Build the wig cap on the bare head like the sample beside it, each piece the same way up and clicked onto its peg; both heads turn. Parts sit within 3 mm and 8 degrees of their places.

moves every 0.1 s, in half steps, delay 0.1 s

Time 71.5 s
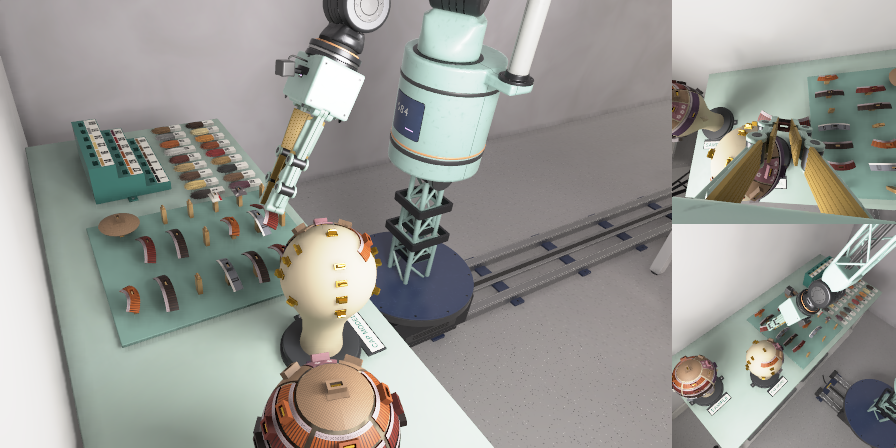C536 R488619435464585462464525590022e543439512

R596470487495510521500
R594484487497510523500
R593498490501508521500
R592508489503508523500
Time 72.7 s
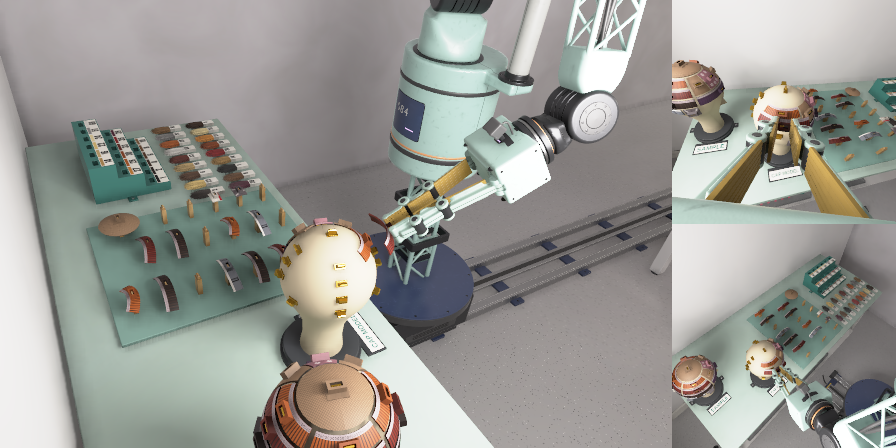C536 R540629426417553482479501598022e606473474

R479520493
hold
hold
R500500500
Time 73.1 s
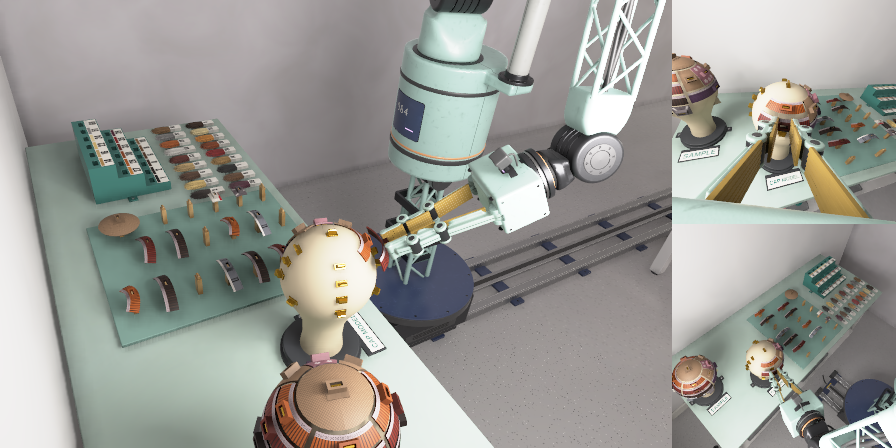C536 R538632425415550483480500598022e605477472

hold
hold
R499502499
hold
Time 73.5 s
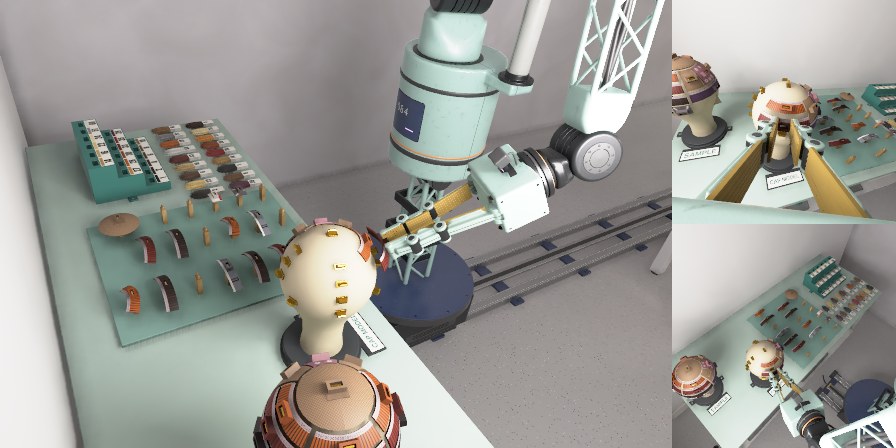C536 R538632425415550483480500598022e605477472

hold
hold
R493502498
R486506497
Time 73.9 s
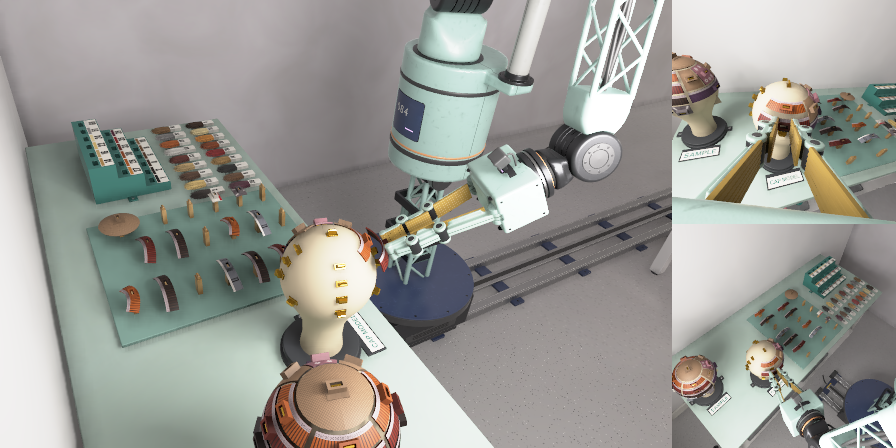C536 R537633424415550483480500598022e604477471

R482510496
R483510497
R483510497
R482512496
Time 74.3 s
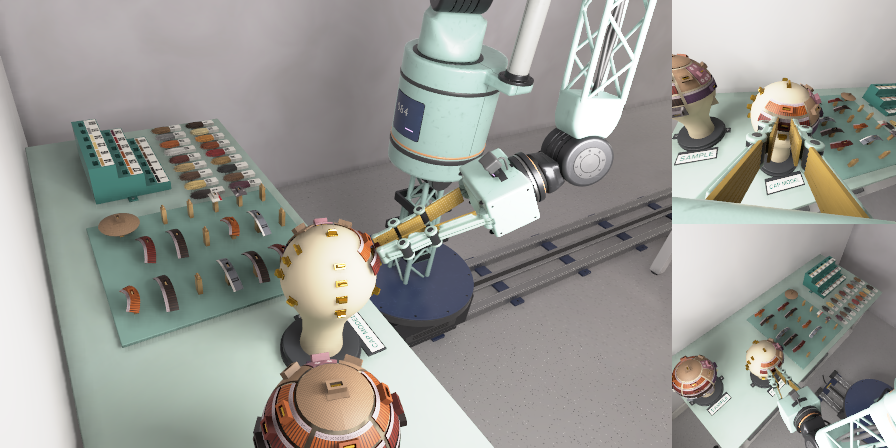C536 R533635424415550483481500598022e601479470

R479512495
R472518494
R472518494500498500500
hold
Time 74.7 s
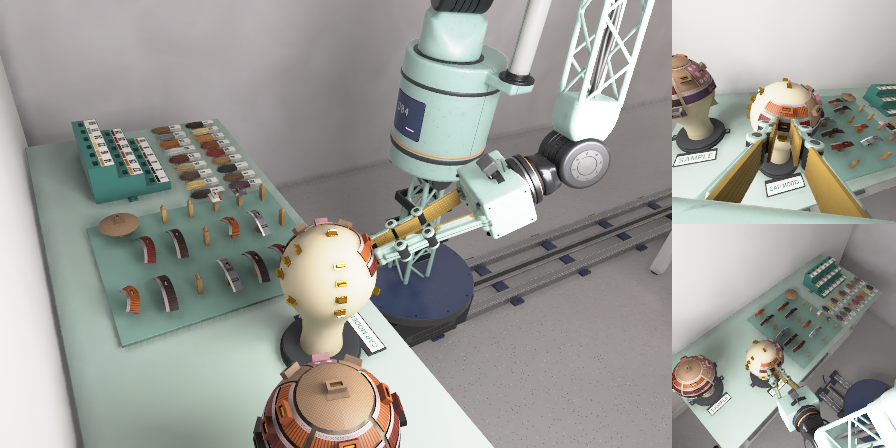C536 R533635423415549483480500598022e601480469

hold
hold
R489508497
R501502499
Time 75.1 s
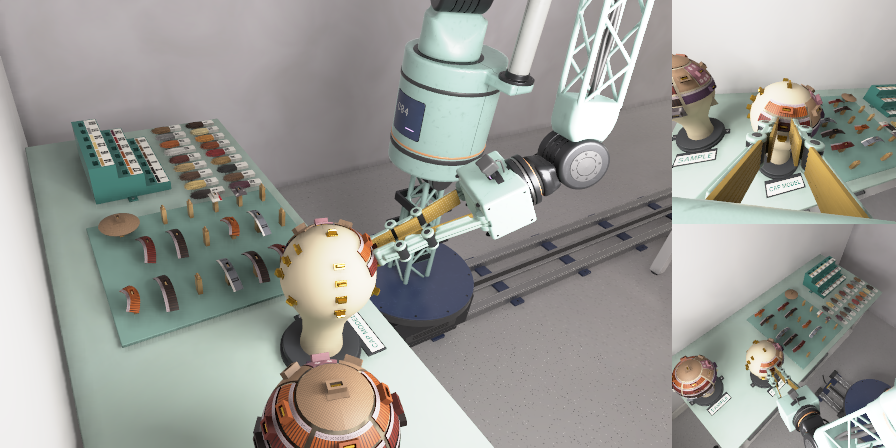C536 R533635423415549483480500598022e601480469

R503500500
hold
hold
R497500500500500500516
R496502499
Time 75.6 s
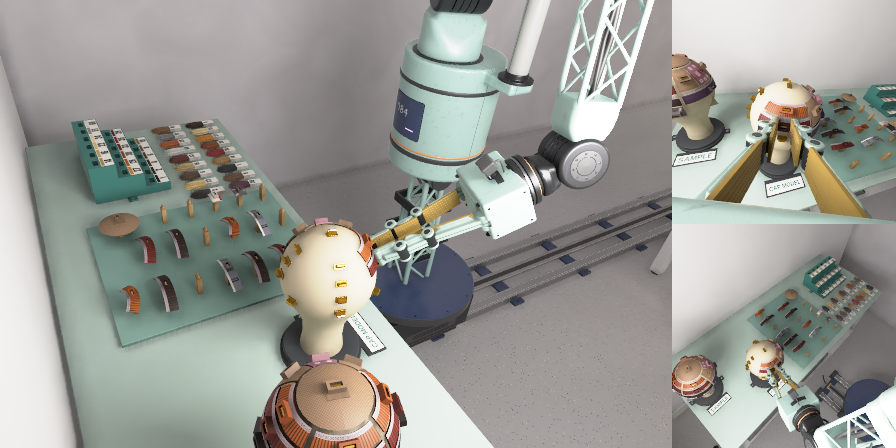C536 R533635423415549483480500598022e601480470

hold
hold
hold
hold
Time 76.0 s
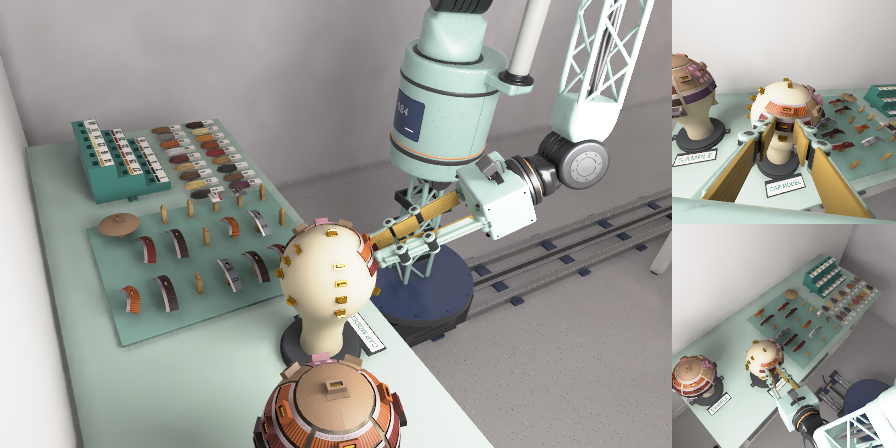C536 R533635423415549483480500598037e601480469

hold
R510490507500498497500
R518480516500496492500
R512468533500490483500
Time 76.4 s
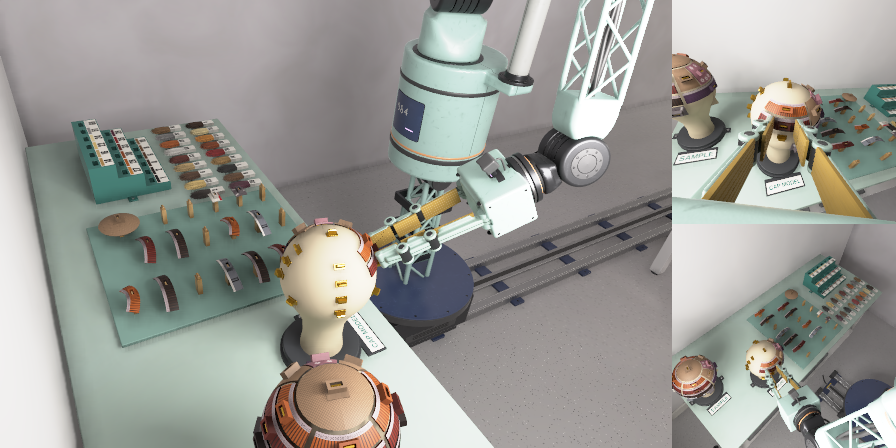C536 R535633425416551481479501598038e602476472

R494464551502484473514
R471462570503484466500
R455466580505486465500
R442478576506490466500
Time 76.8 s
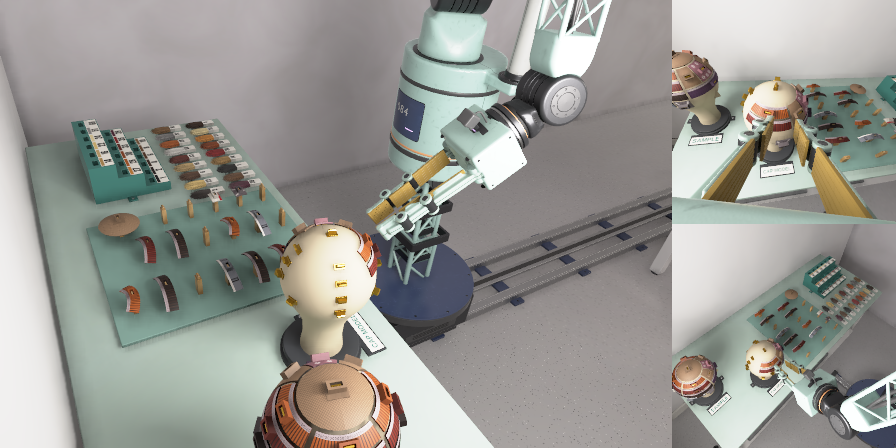C536 R530626437431567473468505595049e588454487

R431490570508492468500
R426502561507494470500
R420512553507496473500
R419516543506498475500
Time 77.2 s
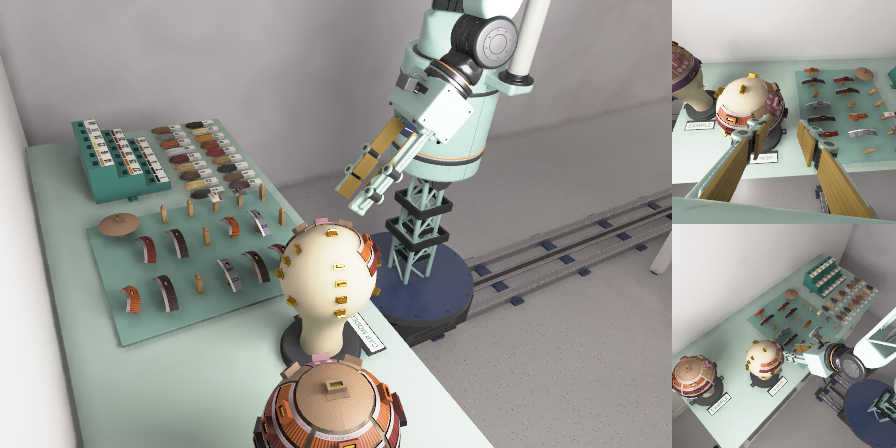C536 R515626450448581472464508593052e564443501

R417522538506498477500
R416526534505496479500
R413530531505496479500
R406532533506496480500
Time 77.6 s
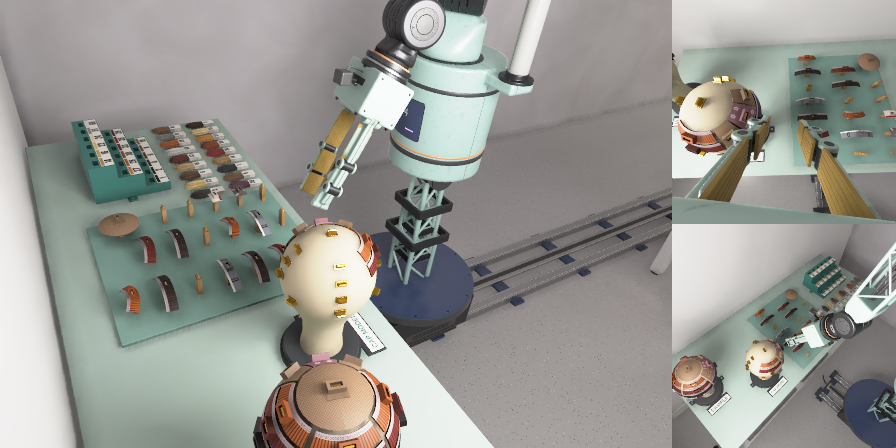C536 R497631458462589475463510592052e542442508

R402534534506496480500
R401538533504496482500
R399540534506496483500
R399540534506494486500
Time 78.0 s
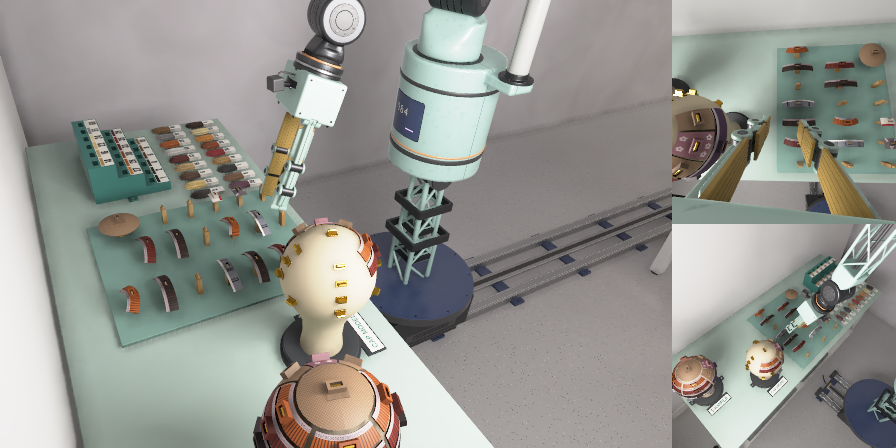C536 R476639465476595478461511592052e518448515

R403540533504494487500
R412538530506496489500
R419536526506496492500
R416540529509494492500
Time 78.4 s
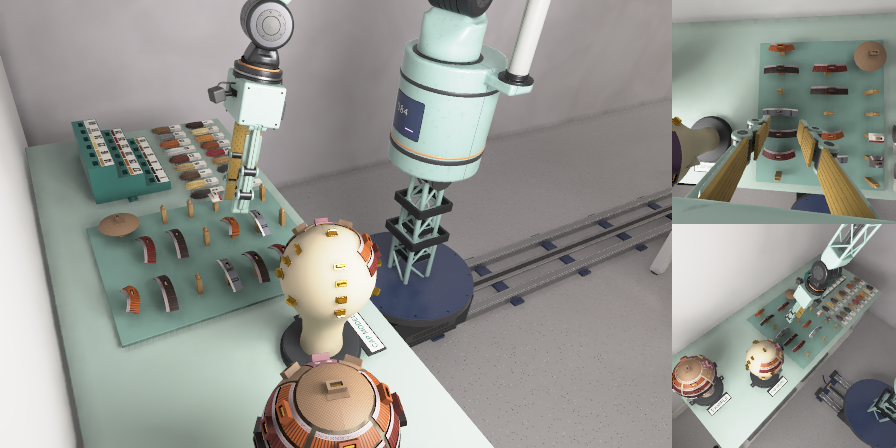C536 R457648472487597481458512590052e499456520

R408546531510494493500
R405554534511492492500
R406556533513492493500
R410560531516492493500
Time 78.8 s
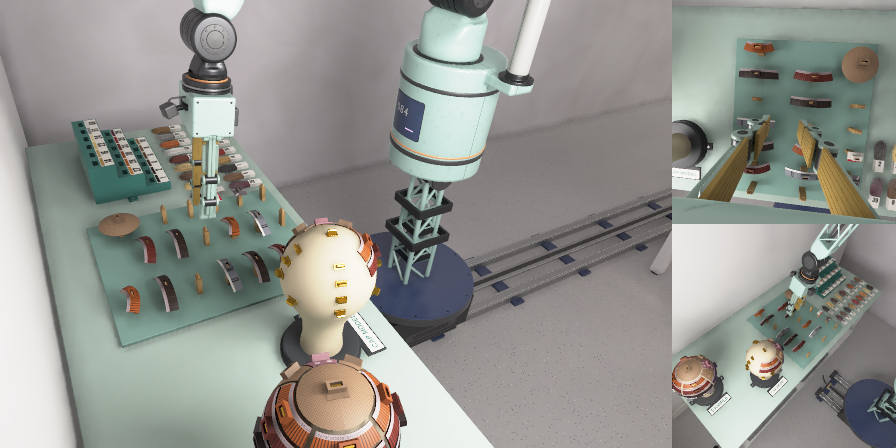C536 R437658478496599490454507588052e482470523

R419562529517492495500
R442558520514494497500
R467550509508496500500
R489530503504498504500
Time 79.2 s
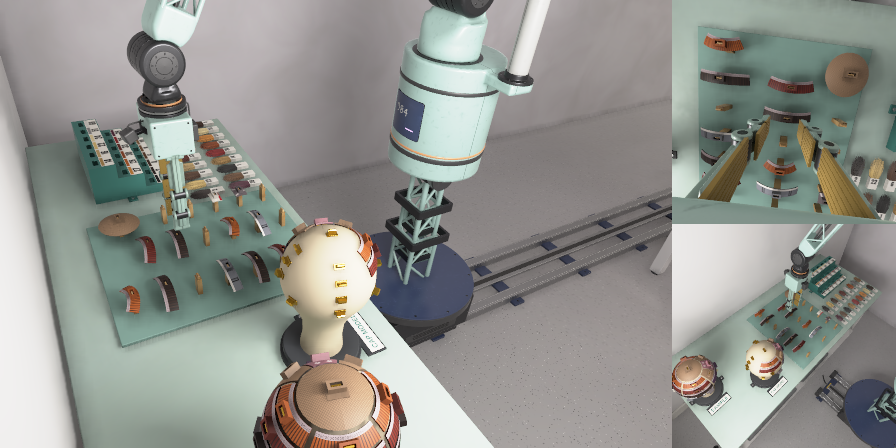C536 R424671483502600499450501586052e471486521

hold
hold
R501498499
hold
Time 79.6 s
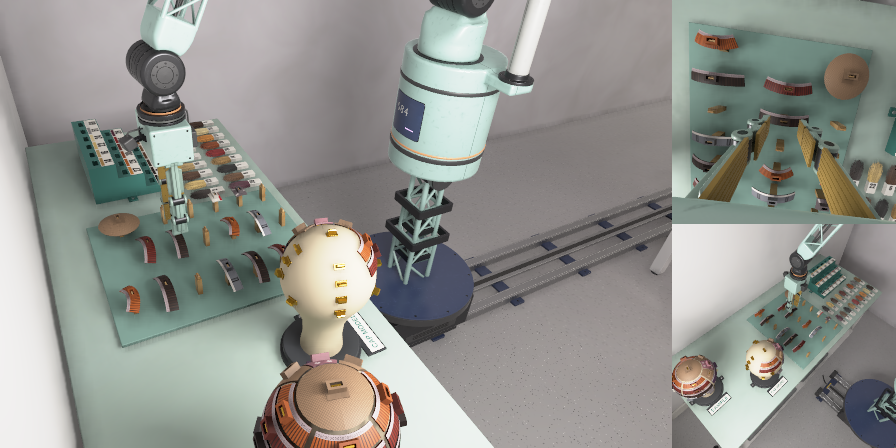C536 R423672483500600500449500586052e471486520

hold
hold
R501498499
hold
hold
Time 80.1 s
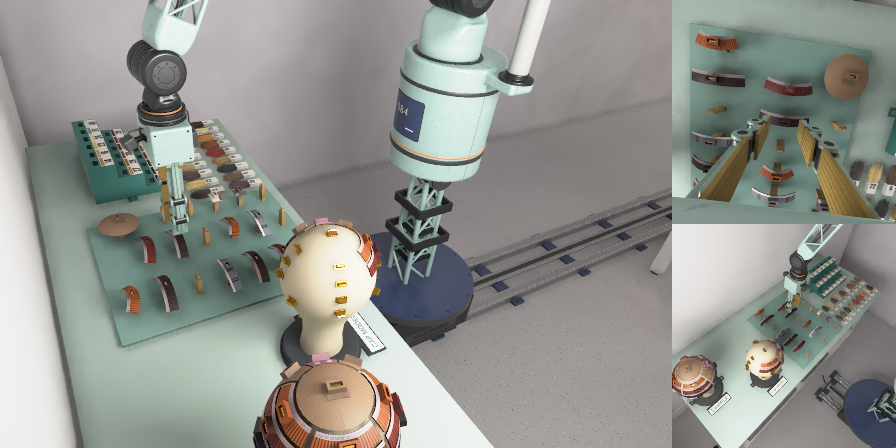C536 R424672483500600500449500586052e472486520

hold
R499518501
R499534501
R499540501
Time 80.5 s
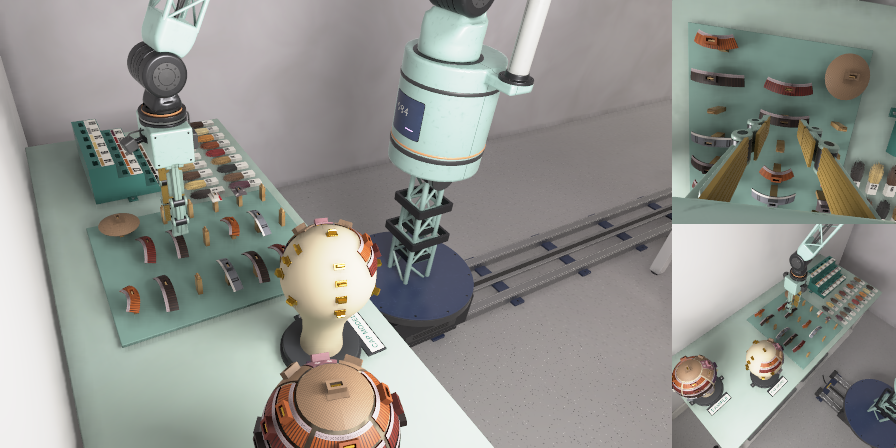C536 R423675483500600500449500586052e471489520

R500528500500500500460
R500516500499500501460
R500510500500500500460
R500504500500500500460
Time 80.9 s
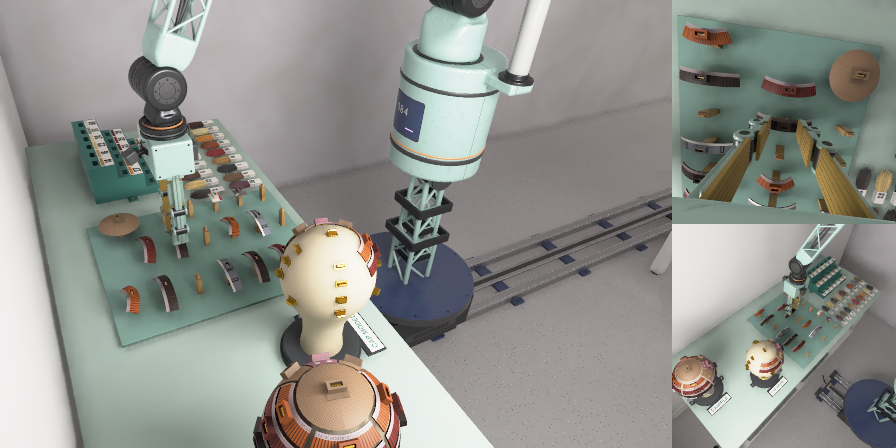C536 R423680483500600500449500586035e469492519

R500502500500500500465
hold
hold
hold
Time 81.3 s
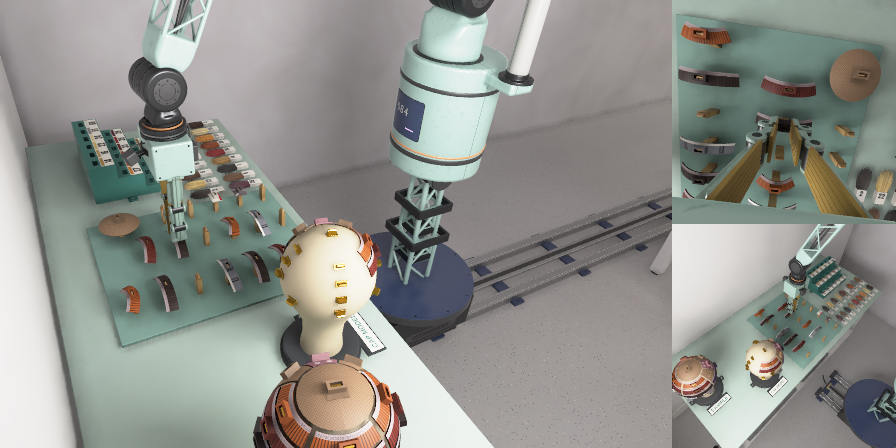C536 R423680483500600500449500586022e469492519

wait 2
R500478500
R504454499499500501500
R528438495493504504500
R557440487487506507500
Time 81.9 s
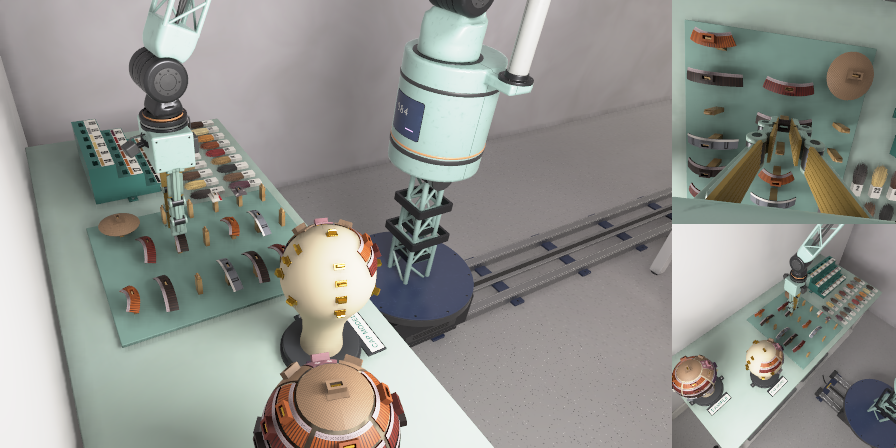C536 R425672483498600498450501587022e473484520

R584452480484508510500
R599464476484510510500
R606474477489508508500
R608474479493506507500
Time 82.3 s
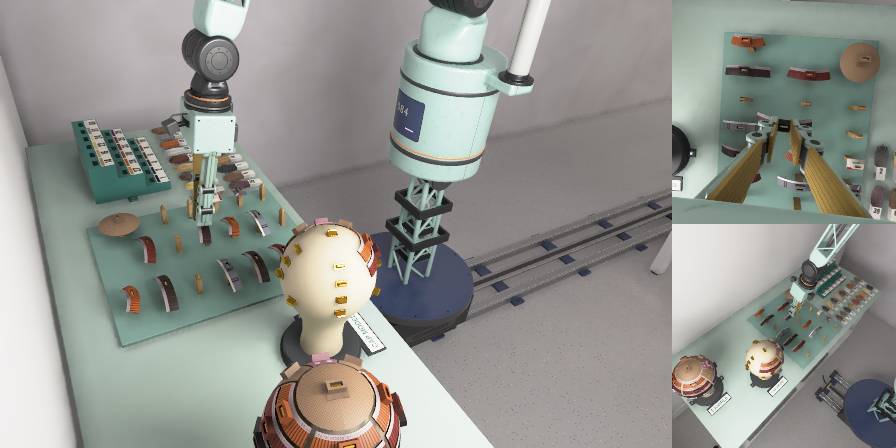C536 R445663478488598487456507589022e486470518

R608474476494506508500
R608476476496508510500
R608474479498506510500
R606470480500504511500
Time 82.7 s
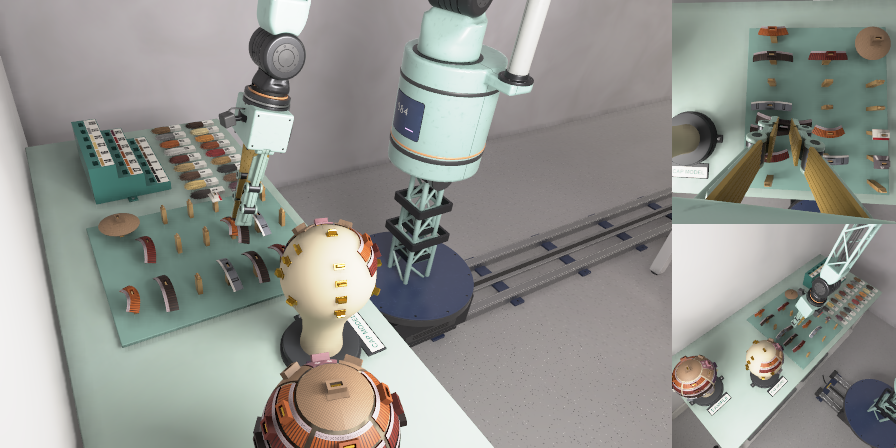C536 R468658473479596483460507591022e504461510

R606470483498504513500
R606468480498504513500
R605466482500502514500
R603464483501502516500
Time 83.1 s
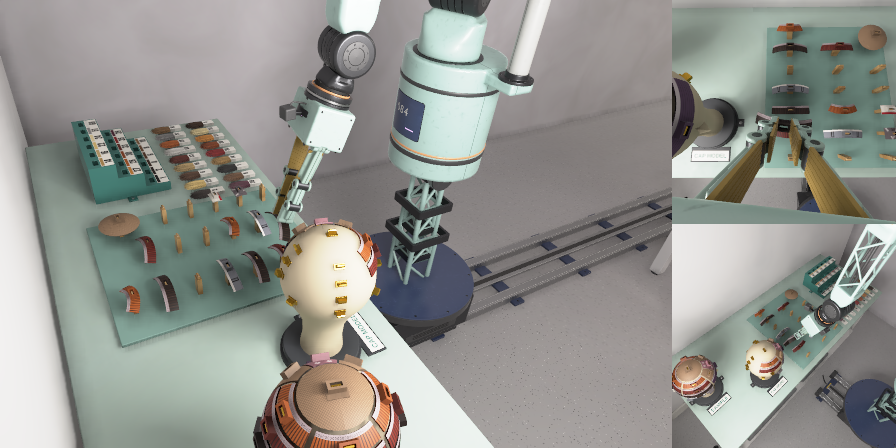C536 R491650470468593483462504592022e527455501

R601462483500502517500
R596464484500502517500
R588464481497500517500
R585464479497500517500
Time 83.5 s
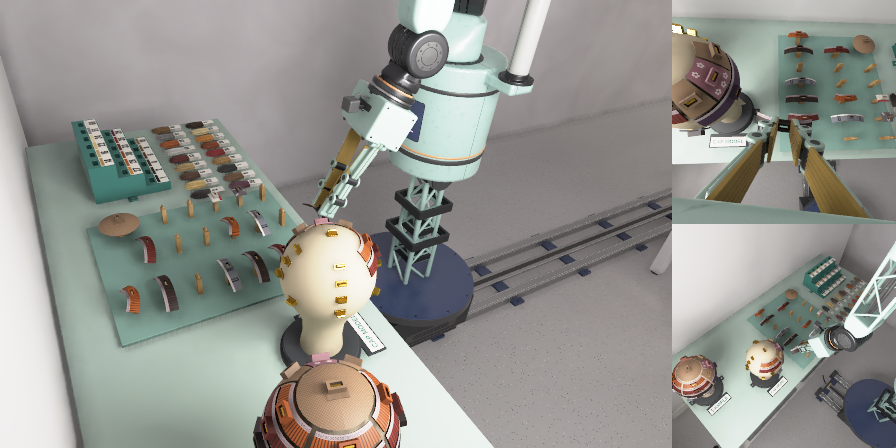C536 R512642466456588481462501593022e552450495

R582466476496500518500
R578468469494498523500
R574468461491498525500
R569474444490500527500
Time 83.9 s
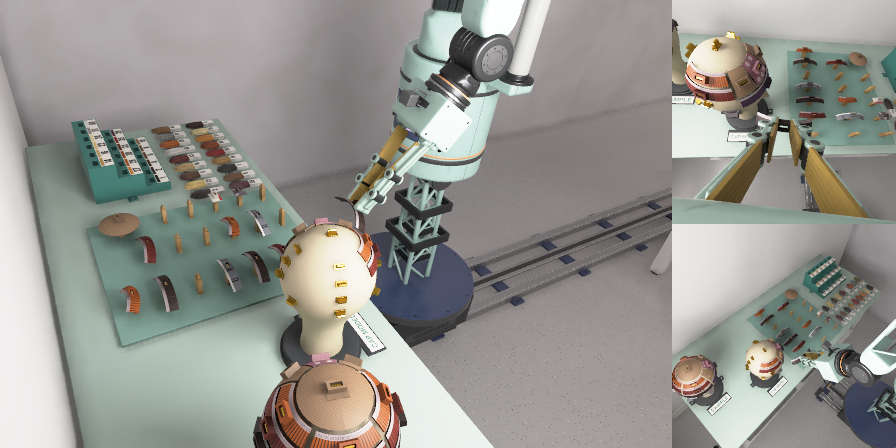C536 R529634460443579477461499592022e577450491

R562478429488500531500
R553488417485502534500
R546496410484502538500
R534510411482504539500
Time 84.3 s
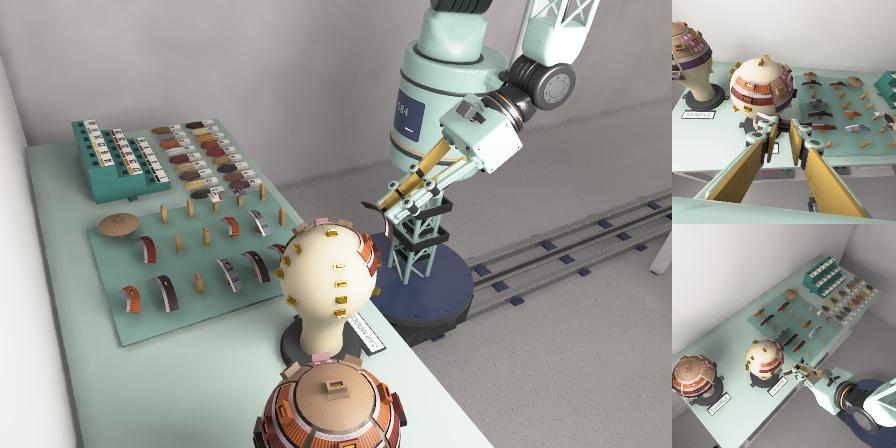C536 R540631444427562472464499593022e600461482

R527522418482508539500
R518530432484510538500
R512534444487512538500
R506536458488512537500
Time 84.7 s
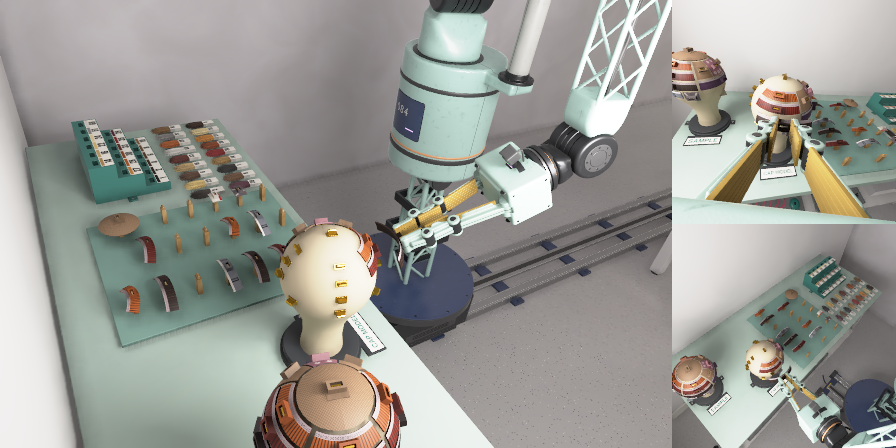C536 R545636430411538476473499596022e616487468

R500534469490514535500
R486528480493510527500
R472520485494504514500
R473512493
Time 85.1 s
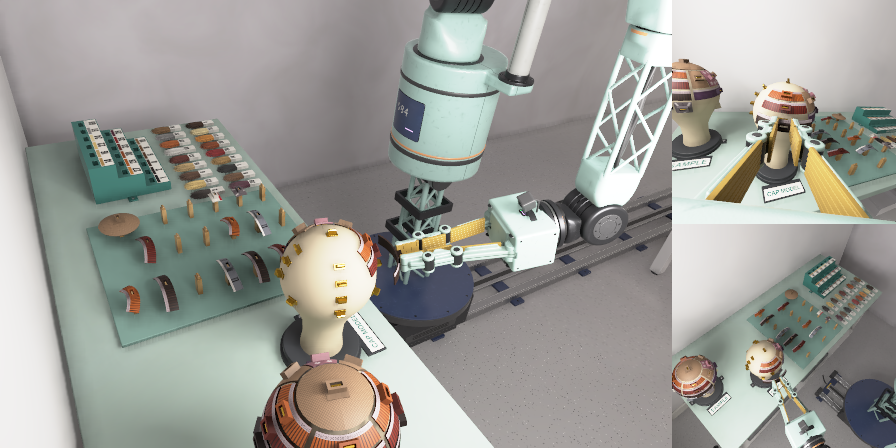C536 R543642425403520483483500598022e620509459

hold
hold
R499500499500500500500
hold
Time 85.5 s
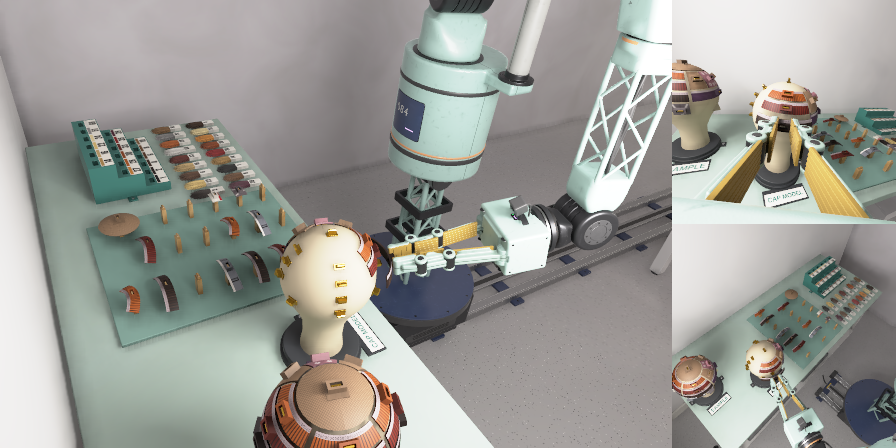C536 R542642425404520481481500598022e619509459

R492502497
R485502496
R479504495
R480504497
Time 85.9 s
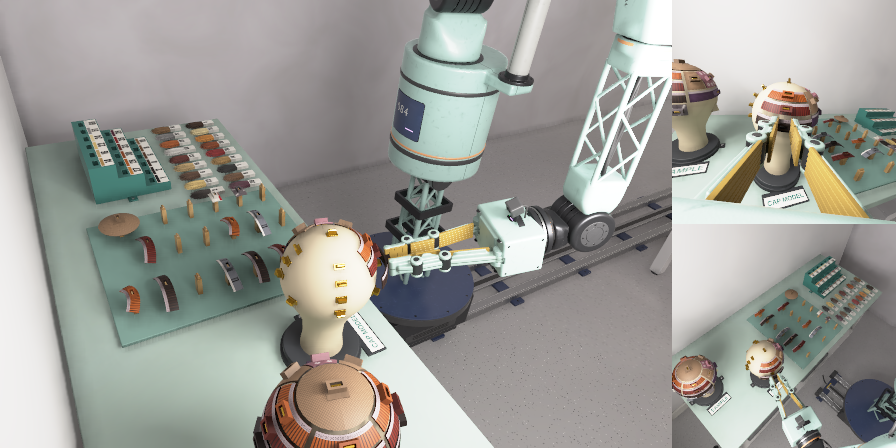C536 R539643424404520482482500598022e616510458

R480504497
R479504495
R476504495
R469506494
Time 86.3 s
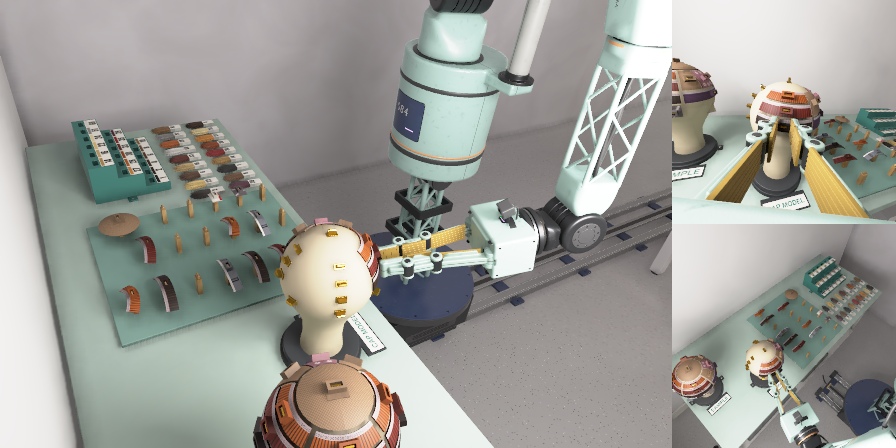C536 R536643424404520482482500598022e614510457

R468508492
hold
hold
hold
